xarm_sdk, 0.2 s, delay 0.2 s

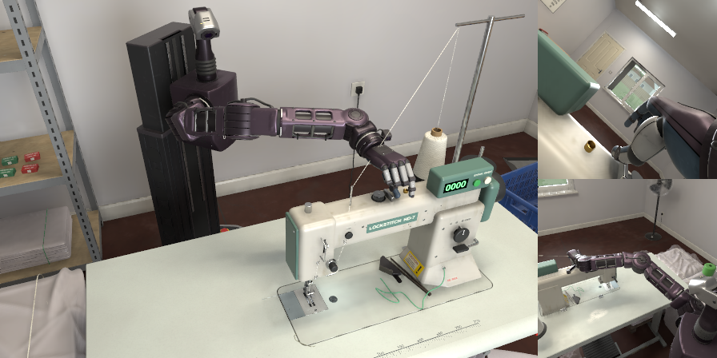R 736 -284 282, 47 -35 -81, 65 -49 59, 21, tips 12 16 104, 13 63 105, 5 36 62, -9 33 56, -18 33 49. Camera 839 -1115 876, -38 73 -57, 89 45 -2
arm.set_servo_cartesian([736.1, -283.6, 282.0, 144.1, -0.3, 53.2])
arm.set_gripper_position(223)
arm.move_thumb(12.2, 15.7, 104.3)
arm.move_index(12.6, 62.6, 105.5)
arm.move_middle(5.0, 36.3, 62.0)
arm.move_ring(-8.5, 33.5, 55.6)
arm.move_little(-18.1, 33.2, 49.5)

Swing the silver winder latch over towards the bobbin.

arm.set_servo_cartesian([732.6, -287.1, 281.5, 144.2, -0.3, 53.1])
arm.set_gripper_position(224)
arm.move_thumb(12.3, 15.8, 104.3)
arm.move_index(12.6, 63.0, 105.4)
arm.move_middle(4.9, 36.4, 62.3)
arm.move_ring(-8.6, 33.4, 55.4)
arm.move_little(-18.0, 33.2, 49.5)
